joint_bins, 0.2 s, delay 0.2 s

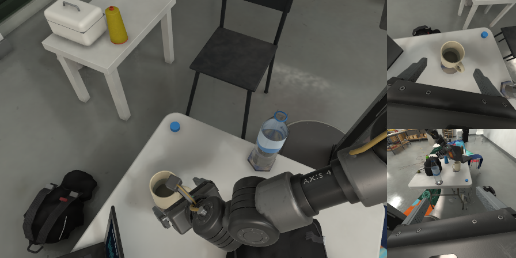R joints 50 37 -40 112 -65 16 -129, 464 -62 363, -9 92 -37, 98 14 12, 110. L joints 22 89 -65 70 -11 35 -114, 409 711 166, 58 -28 -76, -43 -90 0, 109. Torso joints 813. Camera 270 911 826, 24 -49 -84, -89 -45 1

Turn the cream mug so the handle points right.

128 128 128 128 128 128 128 255 138 110 128 113 116 123 117 253 128
